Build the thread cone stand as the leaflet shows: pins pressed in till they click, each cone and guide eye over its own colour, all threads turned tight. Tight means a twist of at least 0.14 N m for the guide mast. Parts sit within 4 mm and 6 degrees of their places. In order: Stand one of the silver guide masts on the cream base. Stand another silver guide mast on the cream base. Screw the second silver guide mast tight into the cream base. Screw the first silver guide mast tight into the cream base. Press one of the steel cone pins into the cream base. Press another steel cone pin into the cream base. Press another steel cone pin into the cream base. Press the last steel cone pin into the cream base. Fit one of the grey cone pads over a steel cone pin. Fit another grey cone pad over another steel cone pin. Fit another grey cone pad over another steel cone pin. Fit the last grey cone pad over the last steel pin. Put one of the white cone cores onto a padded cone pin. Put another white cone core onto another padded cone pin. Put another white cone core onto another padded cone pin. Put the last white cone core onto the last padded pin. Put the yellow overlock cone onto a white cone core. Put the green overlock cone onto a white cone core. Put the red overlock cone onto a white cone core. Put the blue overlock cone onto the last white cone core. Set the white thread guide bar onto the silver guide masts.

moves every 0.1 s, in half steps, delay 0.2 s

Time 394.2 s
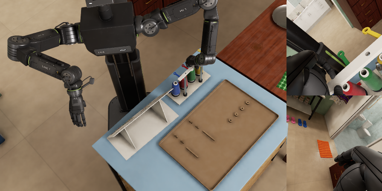C558 R398815427500600500505500400081t513490603i518589604m503590605r489590602l476588586e330764488 L530883535498600502570503429007t515476591i516450592m505462553r491464547l482465543e547781558

L501518504
L499512502498502499500
L497510501
L497512503
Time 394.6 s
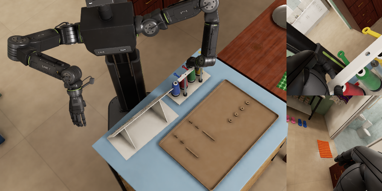C558 R398815427500600500505500400081t513490603i518589604m503590605r489590602l476588586e330764488 L531888535497600502568504426007t515476591i516450592m505462553r491464547l482465543e548784557

L497512503
hold
hold
hold
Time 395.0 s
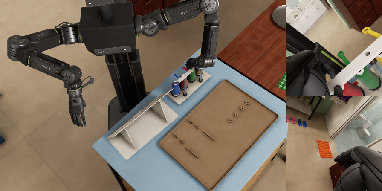C558 R398815427500600500505500400081t513490603i518589604m503590605r489590602l476588586e330764488 L531890536498600502567503426007t515476591i516451592m505462553r491464547l482465543e549786556

hold
L497510501
L497522501
L497520501
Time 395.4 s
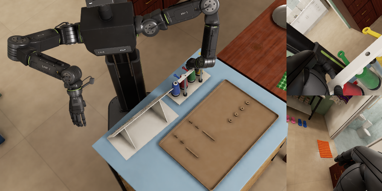C558 R398815427500600500505500400081t513490603i518589604m503590605r489590602l476588586e330764488 L531891536498600502567503426007t515476591i516451592m505462553r491464547l482465543e549787556

hold
L499502502
hold
hold
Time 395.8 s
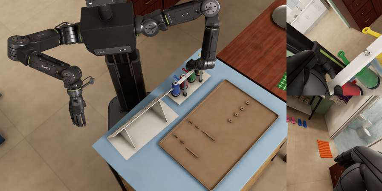C558 R398815427500600500505500400081t513490603i518589604m503590605r489590602l476588586e330764488 L531894535497600502567503426007t515476591i516451592m505462553r491464547l482465543e550789555

Lt500496499i501507496
Lt500499500i500503499
Lt500501500i500499500
Lt500502500
Lt500502500i500498500
Lt500503500i500498500
Lt499506500i499493499m500500501r500501501l500501501
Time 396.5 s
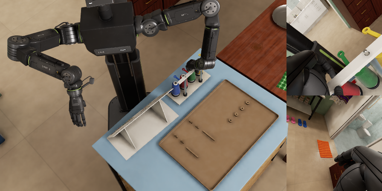C558 R398815427500600500505500400081t513490603i518589604m503590605r489590602l476588586e330764488 L531894535498600502567503426010t515478591i516449592m505462553r491464547l482465543e550789555

L497498501t498510500i498487499m500501505r500501504l500500502
Lt497510500i498486499m500500505r500501503l500501503
Lt499505499i498491500m500500505r500501506
Lt500501499m500500505l501502504
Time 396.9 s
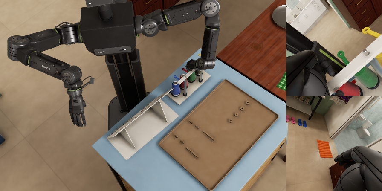C558 R398815427500600500505500400081t513490603i518589604m503590605r489590602l476588586e330764488 L531894535498600502567503426025t514487592i515437592m505463557r491465550l481465545e550789555

Lt500499499i499499500
Lr500500502
Lm500500501l500500502
Lm500500501
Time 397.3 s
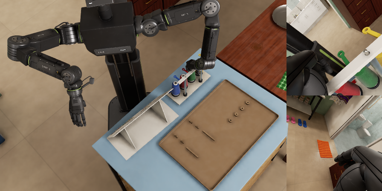C558 R398815427500600500505500400081t513490603i518589604m503590605r489590602l476588586e330764488 L531894535498600502567503426028t513488590i513433592m505463562r491466555l482467549e550789555

hold
L497494501
L497476501
L500454500
L516434487
L531428467
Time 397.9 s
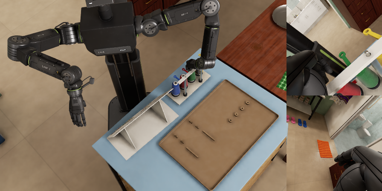C558 R398815427500600500505500400081t513490603i518589604m503590605r489590602l476588586e330764488 L531890535498600502567503426028t513488590i513433592m505463562r491466555l482467550e549786556

L552440445
L563460432e506512477
L560478435e509516463
L548488445e509516465
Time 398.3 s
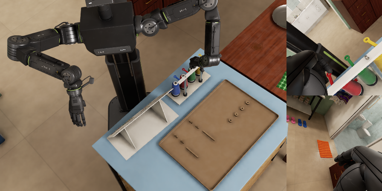C558 R398815427500600500505500400081t513490603i518589604m503590605r489590602l476588586e330764488 L537880529498600502567503426028t513488590i513433592m505463562r491466555l482467550e548783558

L529492468e506514479
Le502506488
hold
hold
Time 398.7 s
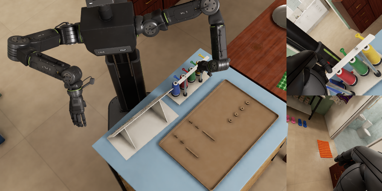C558 R398815426500600500505500400081t513490603i518589604m503590605r489590602l476588586e330764488 L545878520497600502567504426028t513488590i513433592m505463562r491466555l482467550e549785552

hold
hold
hold
hold
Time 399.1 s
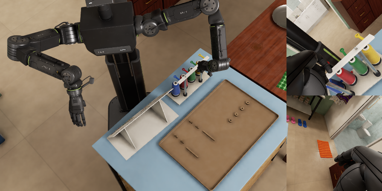C558 R398815427500600500505500400081t513490603i518589604m503590605r489590602l476588586e330764488 L545878520497600502567503426028t513488590i513433592m505463562r491466555l482467550e549785552

hold
hold
hold
hold
hold
